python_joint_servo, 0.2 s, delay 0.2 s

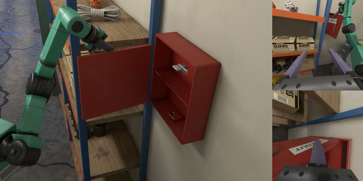R joints 133 -14 50 45 -75 -107 95, 468 -353 1577, 68 -30 -67, 46 -54 71, 0. L joints 11 70 44 91 -44 97 -25, 336 305 1435, 44 -87 -24, -84 -49 23, 80. Torso joints 882. Camera -383 -819 2009, 78 33 -53, 41 -91 4
right.servo_j([2.319, -0.251, 0.874, 0.793, -1.316, -1.871, 1.660])
right.gripper.move(0.000)
left.servo_j([0.184, 1.221, 0.776, 1.591, -0.776, 1.694, -0.434])
left.gripper.move(0.080)
torso.move(0.882)

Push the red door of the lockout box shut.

right.servo_j([2.270, -0.208, 0.806, 0.961, -1.357, -1.813, 1.547])
left.servo_j([0.184, 1.221, 0.779, 1.595, -0.776, 1.693, -0.431])
